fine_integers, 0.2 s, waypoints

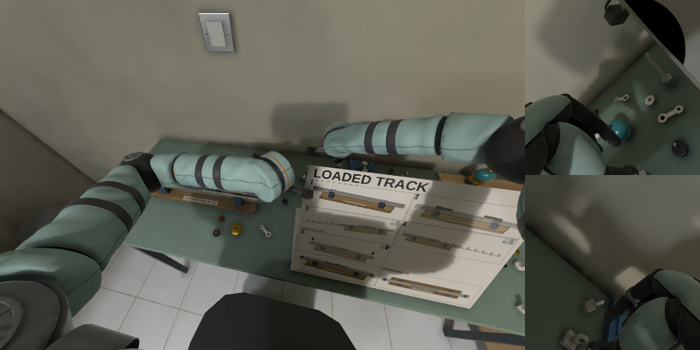R 637 -155 62, -6 -20 -98, 94 -34 1, 13, tips 13 21 105, 13 58 105, 5 37 62. L 458 51 116, 1 0 -100, -99 -12 -1, 14, tips 13 -21 104, 13 -58 105, 6 -37 62. Base. Head 11 41. Camera 166 17 539, 61 15 -78, 20 -98 -3
63716,-15484,6223,24531,17261,-2504,1344,1254,2098,10458,1286,5752,10540,539,3651,6225,45750,5074,11623,-23529,20797,-105,1370,1277,-2084,10411,1305,-5767,10502,568,-3661,6192,0,0,0,1995,7198

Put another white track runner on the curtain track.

63624,-15819,4752,24194,17650,-2359,645,1254,2698,10458,1286,5252,10540,536,3666,6232,45763,5071,11609,-23530,20798,-96,1352,1272,-2060,10413,1287,-5700,10494,566,-3667,6209,1,3,-1,1980,7203
